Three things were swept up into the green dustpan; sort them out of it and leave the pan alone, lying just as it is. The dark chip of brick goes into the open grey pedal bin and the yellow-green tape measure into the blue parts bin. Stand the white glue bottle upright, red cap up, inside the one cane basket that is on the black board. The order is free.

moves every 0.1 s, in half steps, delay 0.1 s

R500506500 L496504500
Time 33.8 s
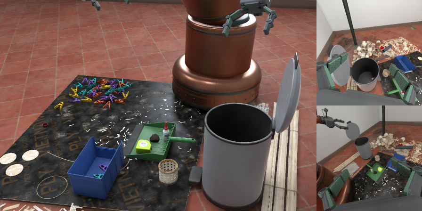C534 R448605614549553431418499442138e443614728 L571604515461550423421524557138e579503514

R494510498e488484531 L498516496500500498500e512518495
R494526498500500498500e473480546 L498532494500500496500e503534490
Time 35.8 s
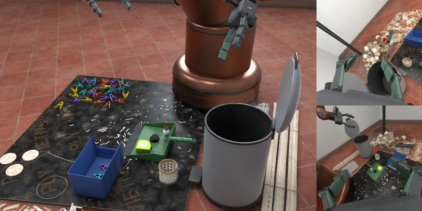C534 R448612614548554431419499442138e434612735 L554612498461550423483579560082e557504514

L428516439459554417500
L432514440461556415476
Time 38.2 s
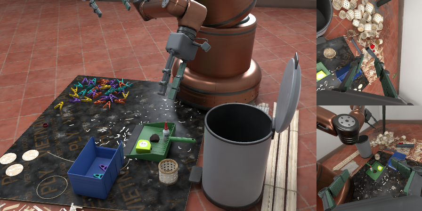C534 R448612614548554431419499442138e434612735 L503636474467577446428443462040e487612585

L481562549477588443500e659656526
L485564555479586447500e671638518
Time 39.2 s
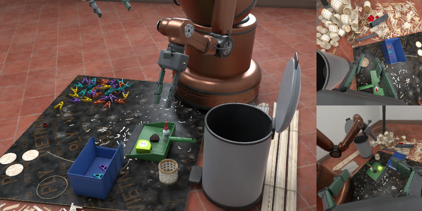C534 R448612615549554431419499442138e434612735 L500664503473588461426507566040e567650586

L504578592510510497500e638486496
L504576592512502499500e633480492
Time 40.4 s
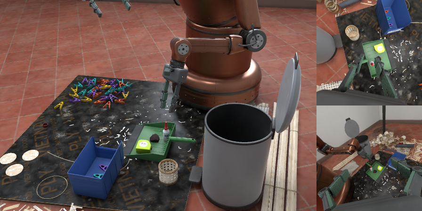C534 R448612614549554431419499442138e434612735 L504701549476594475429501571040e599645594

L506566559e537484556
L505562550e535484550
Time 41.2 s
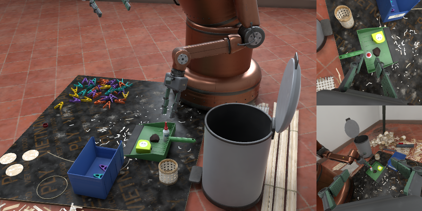C534 R448612614549554431419499442138e434612735 L505718561476594475429500571040e600644603

hold
hold
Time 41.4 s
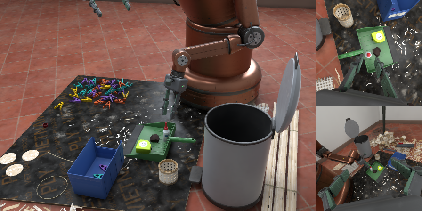C534 R448612614549554431419499442138e434612735 L505719561476594476429500571040e600644603

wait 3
L500508500
hold
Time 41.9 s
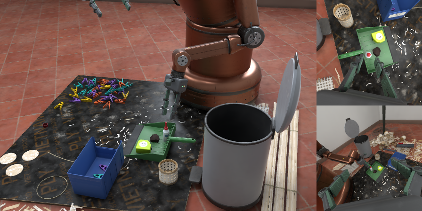C534 R448612614549554431419499442138e434612735 L505719561476594476429500571040e600644603

L498508500
hold
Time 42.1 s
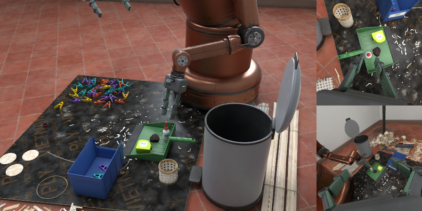C534 R448612614549554431419499442138e434612735 L505719561476594475429500571040e600644603

L498506500
hold
L500506500
L500510498
L496526496502500498500
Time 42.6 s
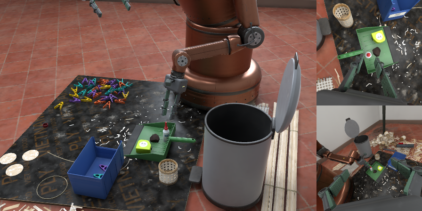C534 R448612614549554431419499442138e434612735 L505719561476594476429500571040e599645603

L493544492
L491556491e506496504
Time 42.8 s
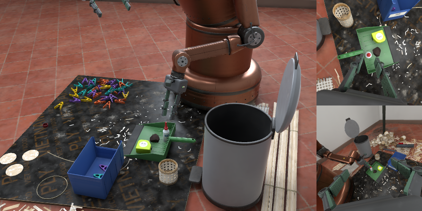C534 R448612614548554431419499442138e434612735 L505721560476594476429500571040e598645602

L489558491e506496506
L491552491e507496508
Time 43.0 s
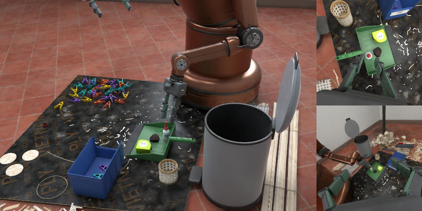C534 R448612614548554431419499442138e434612735 L504725559477594476429500571040e596646601

L491546491e512496507
L492538494e514496507
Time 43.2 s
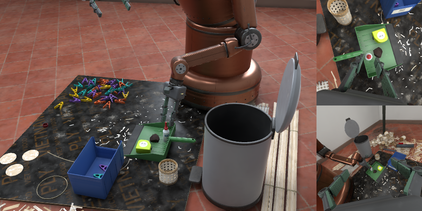C534 R448612614548554431419499442138e434612735 L503729559477594476429500571040e595646601

L494530496e518494507
L496520498e523492509
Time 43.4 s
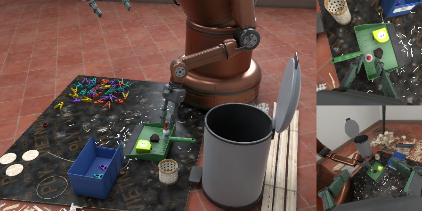C534 R448612614549554431419499442138e434612735 L502732558476594476429500571040e594646600

Le525492512
hold
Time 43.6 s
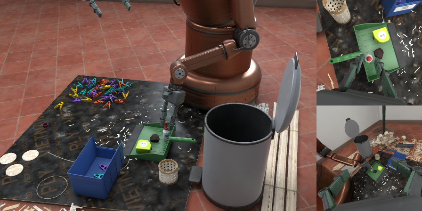C534 R448612614548554431419499442138e434612735 L502733558477594476429500571040e593647600

L498506500500502500473
hold
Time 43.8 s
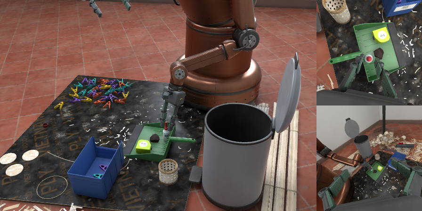C534 R448612614549554431419499442138e434612735 L502734558476594476429500571040e593647600

hold
hold
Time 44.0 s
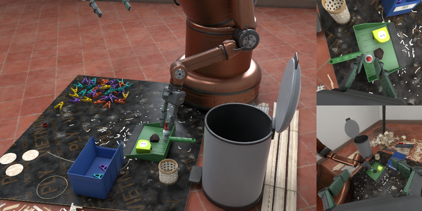C534 R448612614549554431419499442138e434612735 L502734558476594476430500571030e593647600

hold
hold
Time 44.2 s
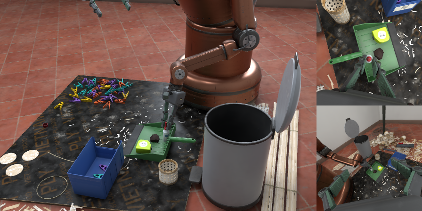C534 R448612614549554431419499442138e434612735 L502734558476594476430500571018e593647600

hold
hold
L502474502
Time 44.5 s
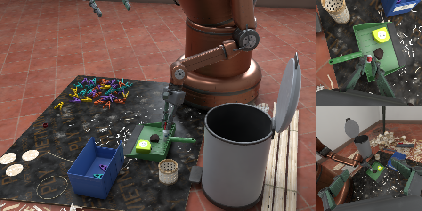C534 R448612614549554431419499442138e434612735 L502734558476594476430500571017e593647600

L506442500500498500500
L509410491500496500500e551482517
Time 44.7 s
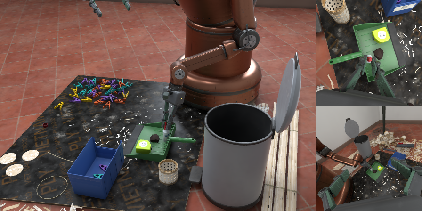C534 R448612614549554431419499442138e434612735 L502731558476594476430500571017e595646600

L510396475500494498500e545484511
L507396448500494498500e536488494
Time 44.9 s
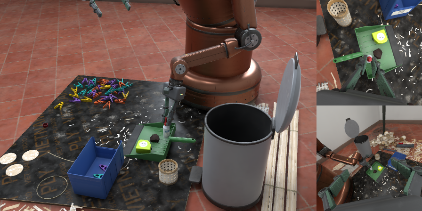C534 R448612614549554431419499442138e434612735 L503723557476594476429500570017e597645600

L504402428500492498500e526492476
L502418406500492498500e517494459
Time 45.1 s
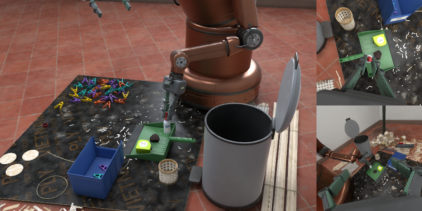C534 R448612614549554431419499442138e434612735 L504713553477594476427500569017e597645597

L498434394500492498500e507496448
L497450384500492500500e502496442
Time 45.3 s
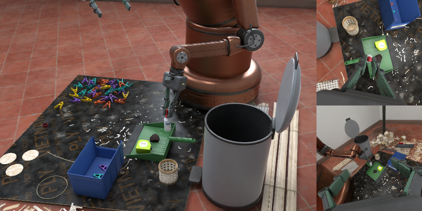C534 R448612614549554431419499442138e434612735 L504706545478594475426500567017e596646592

L495464377500490500500e498494438
L496476372498490500500e496492436
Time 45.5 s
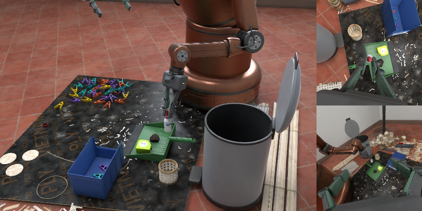C534 R448612614549554431419499442138e434612735 L504702535479594475424500565017e594646586

L494488369498490498500e492490433
L494504369498492498500e490488435
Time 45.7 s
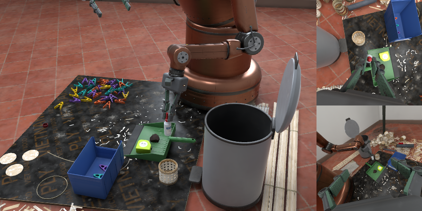C534 R448612614548554431419499442138e434612736 L504699524480594474422500563017e591646579

L492518373498492500500e490488439
L493536385500494500500e493488449
